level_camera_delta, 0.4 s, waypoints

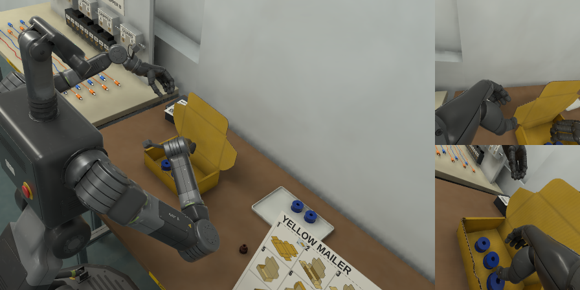R -10 1083 1139, 3 98 17, 16 -17 97, 54, tips 15 13 124, 22 81 126, 4 82 125, -12 82 122, -27 84 109. L -81 948 1361, 52 64 -57, -74 0 -67, 36, tips 15 -21 125, 21 -72 125, 4 -72 125, -13 -73 122, -27 -74 109. Base. Camera 1171, 8 66 75, 99 -12 0

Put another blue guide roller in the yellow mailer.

R603457408500536500499t500500500i500500500m500500500r500500500l500499500 L501500499500500500501t500500500i500500500m500500499r500501500l500501500
